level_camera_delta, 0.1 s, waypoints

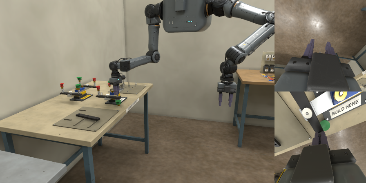R -168 440 1492, 1 100 0, 56 0 83, 9. L 491 407 1107, 0 100 0, -96 0 29, 41. Base. Camera 544, -1 28 96, 100 3 0

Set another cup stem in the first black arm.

R500500500499500501511 L500500500500501499500 B500500500
